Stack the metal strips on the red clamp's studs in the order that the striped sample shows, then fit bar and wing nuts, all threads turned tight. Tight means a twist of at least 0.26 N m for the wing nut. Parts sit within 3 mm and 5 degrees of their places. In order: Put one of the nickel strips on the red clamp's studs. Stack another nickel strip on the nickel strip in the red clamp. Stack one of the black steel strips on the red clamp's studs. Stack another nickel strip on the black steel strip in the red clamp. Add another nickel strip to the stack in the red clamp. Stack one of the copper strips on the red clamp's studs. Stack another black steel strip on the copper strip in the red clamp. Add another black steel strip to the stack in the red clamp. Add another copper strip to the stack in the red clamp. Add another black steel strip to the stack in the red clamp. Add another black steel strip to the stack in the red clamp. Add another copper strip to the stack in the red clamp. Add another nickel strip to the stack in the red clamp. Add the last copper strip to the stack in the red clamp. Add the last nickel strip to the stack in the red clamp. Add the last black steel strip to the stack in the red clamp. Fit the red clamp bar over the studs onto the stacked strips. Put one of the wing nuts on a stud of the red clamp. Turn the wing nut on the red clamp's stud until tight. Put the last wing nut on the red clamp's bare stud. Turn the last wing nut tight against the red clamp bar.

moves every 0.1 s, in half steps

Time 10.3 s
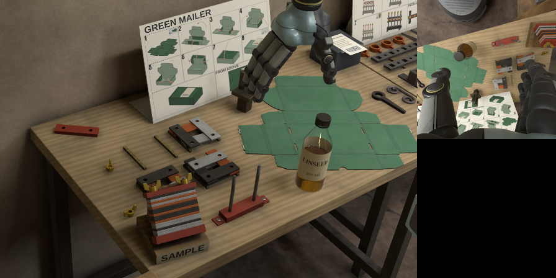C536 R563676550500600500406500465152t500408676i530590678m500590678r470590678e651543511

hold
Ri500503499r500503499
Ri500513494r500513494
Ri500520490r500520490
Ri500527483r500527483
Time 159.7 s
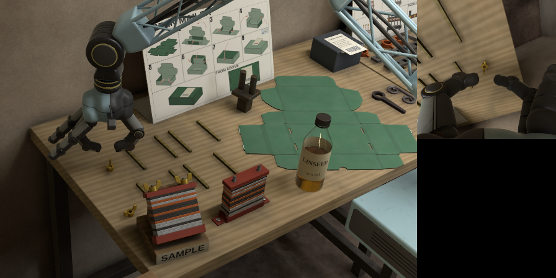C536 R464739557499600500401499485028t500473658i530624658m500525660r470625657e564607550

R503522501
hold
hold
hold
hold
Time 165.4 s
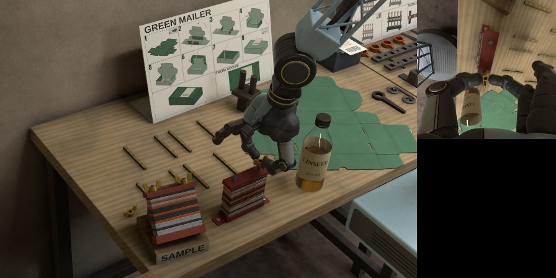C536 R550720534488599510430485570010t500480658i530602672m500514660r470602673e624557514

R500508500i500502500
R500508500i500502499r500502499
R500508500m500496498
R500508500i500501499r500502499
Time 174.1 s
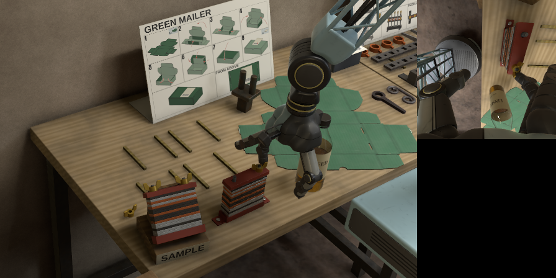C536 R564720522499600500441499581097t500453675i530624657m500573676r470625657e631555511

hold
Rm500431488
hold
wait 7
R505502496m500452499
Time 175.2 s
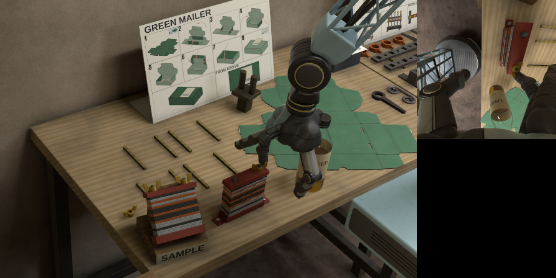C536 R564719523499600501441499581096t500452675i530624657m500572676r470625657e631555511

R494500513t500507500i500499501m500472503r500497502
R481496527t500517498i500496504m500465501r500494505
R473490534t500527494i500492506m500455495r500493506
R474476531t500525493i500491507m500457493r500492506
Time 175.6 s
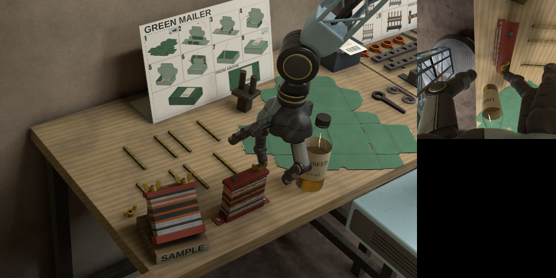C536 R559718529500600500440500580048t500471672i530618662m500542679r470619662e628556513

R484460522t500514494i500492506m500465491r500492506
R494446508t500508487i500492505r500492506
R498438501501496502500t500502481i500492505m500492497r500492505
R498420501500490500500t500492493i500512490m500522500r500512490
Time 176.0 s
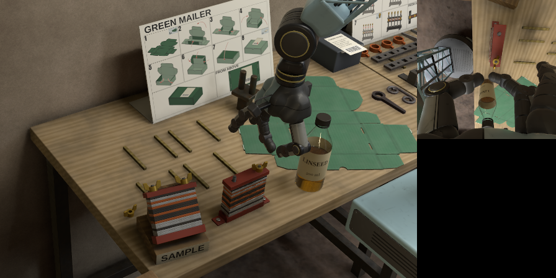C536 R558707531499600500438499579010t500482657i530609668m500516671r470609669e634554510

R500400500500486500500t500492497i500514490m500511490r500514489
R500390500499484503500t500493502
R500388500499484503500i500505496m500498491r500505496
R497386499498484501500t500496504
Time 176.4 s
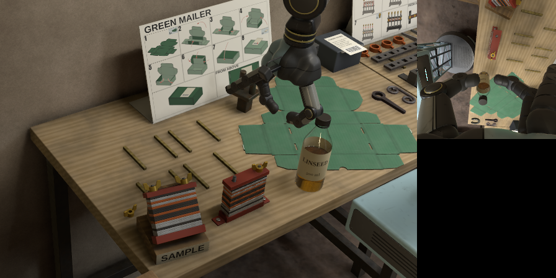C536 R558684531497600500430498571027t500475657i530624658m500525661r470624657e650552500

R491390497498482501500t500498502
R467406496496480501500
R437428493496478501500
R408468490498478501500
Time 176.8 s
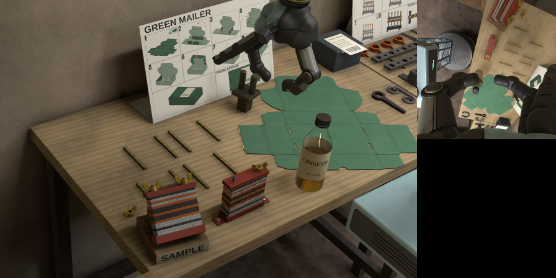C536 R549666530496600497420498560029t500473658i530624657m500525660r470624657e655552497

R395506488498480501500
R390526485498482501500
R389532488496484501500
R388532486497484503500
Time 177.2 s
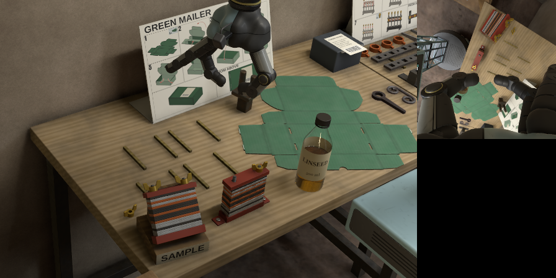C536 R527670527497600495413500550029t500473658i530624657m500525660r470624657e636554508

R388534486497484503500
R390534485499484504500
R390534485499484504500
R390532485499484503500
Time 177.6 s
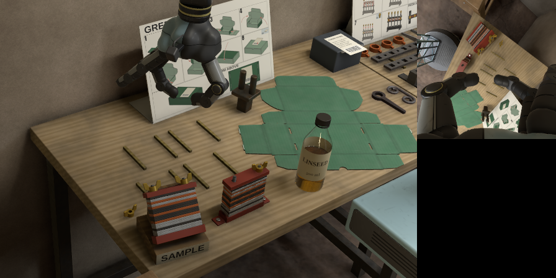C536 R507676524496600494409499540029t500473658i530625657m500525660r470624657e615560517

R392536485497482503500
R399550487497482503500
R410564489497482505500
R434586492497482505500e423552535
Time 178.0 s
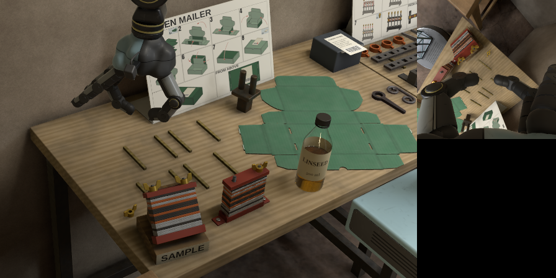C536 R484688521496600491404499527029t500473658i530625657m500525660r470624657e595570524

R458602495497482503500
R481612500497482503500
R494614500497482503500
R500616500499484503500
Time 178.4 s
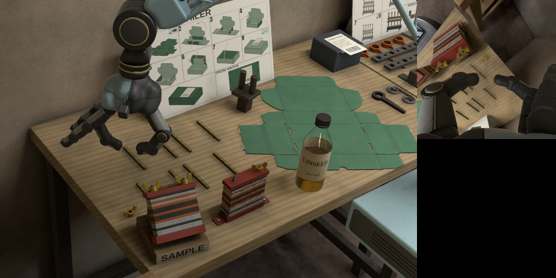C536 R480711521497599488401499514029t500473658i530625657m500525660r470624657e582580531

R503614501499484503500
R500614500499484503500
R502608499497486503500
R501588502499488503500
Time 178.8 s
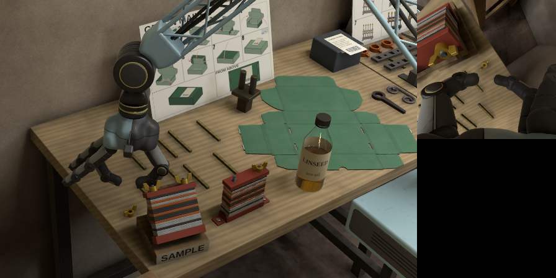C536 R480734521497599487400498503029t500473658i530625657m500525660r470624657e572590536

R501562502498492501500
R502530499
R501510502501498502500
hold
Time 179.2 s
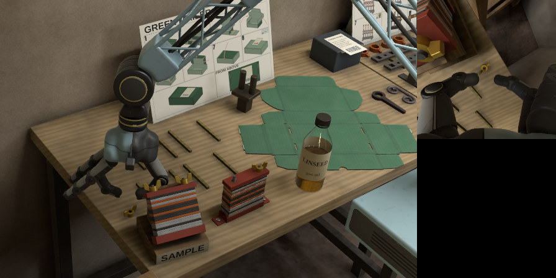C536 R480740521497599486400497500029t500473658i530625657m500525660r470624657e569595538

R500498500500500500500
hold
hold
hold
R504524492
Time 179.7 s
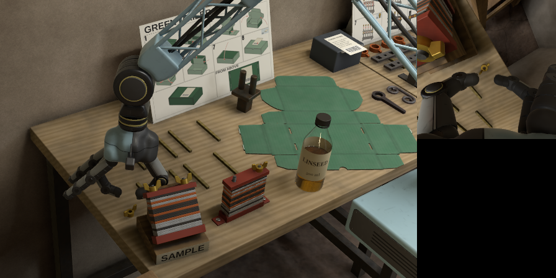C536 R480740521497599486400497500029t500473658i530625657m500525660r470624657e569595538

R504548486500502500500
R504554486
R501540491t500502500m500498500
R501522497t500506500m500495500
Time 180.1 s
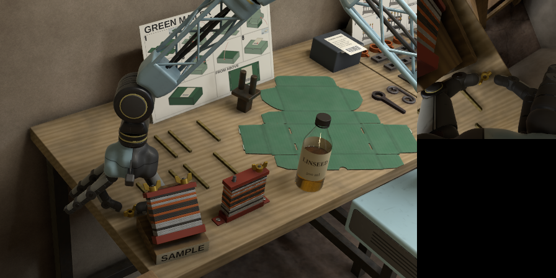C536 R481750519498599486400498501028t500473658i530625657m500525660r470624657e564599538

R500510500m500492500
Rm500495500
R503502501t500503500m500495500
Rm500496500
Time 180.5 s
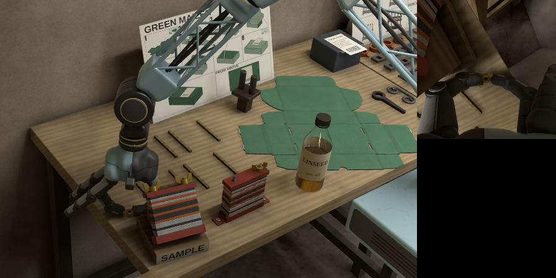C536 R481751519497599486400497501016t500479658i530625657m500518660r470624657e564600538

Rt500503500
Rt500499499m500499499
R500500500t500501499i500498501m500496498r500497503
R500496500t500503497i500494505m500494496r500493506
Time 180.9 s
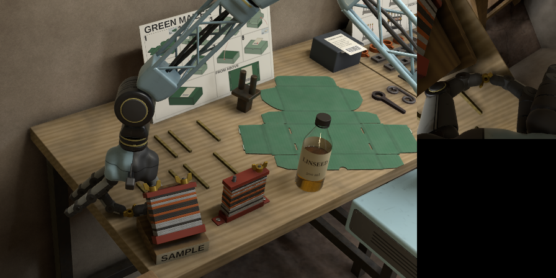C536 R481751519497599486400497501014t500479658i530625657m500516660r470624657e564600538

R500478500i500491508m500493497r500493506
R500454500t500505498i500492506m500493497r500492506
R500424500500504500500t500504499i500494504m500494498r500492506
R502402499500506500500t500503499i500497502m500497499r500492506
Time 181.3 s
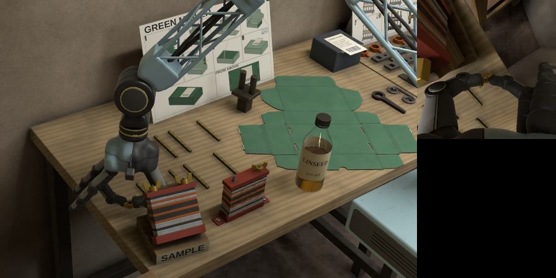C536 R480743519497599486400497502011t500480657i530612668m500514659r470614665e568595537

R502392499500506500500i500498501r500493505
R502390499500504500500t500503499i500498501m500495498r500497502
R504392501500504500500
R511394503500506500500
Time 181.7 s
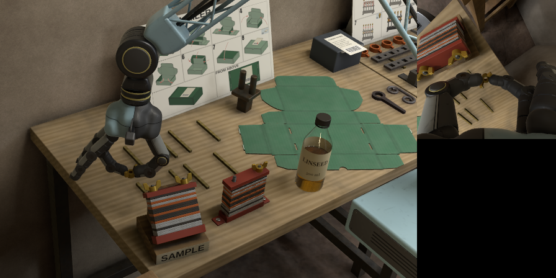C536 R481720519496599487400497505011t500480658i530609669m500515660r470609669e579584534

R529398505499506498500i500498501
R547404508499506498500
R564416511499506498500
R576424513500506500500
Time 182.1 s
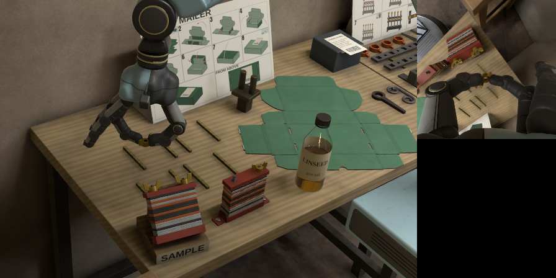C536 R490700520495599487401497510011t500480658i530607670m500515660r470609669e594572530

R585434515499506498500
R587436516499506498500
R587438516499504498500
R587436514499504498500
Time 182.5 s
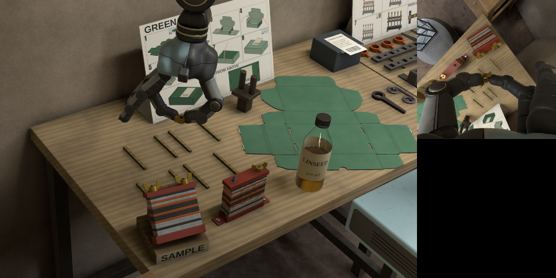C536 R508686523494599487401496514011t500480658i530607670m500515660r470609669e613562524

R588436513499506498500
R589438515499506498500
R592446516499506498500
R590462517499506498500
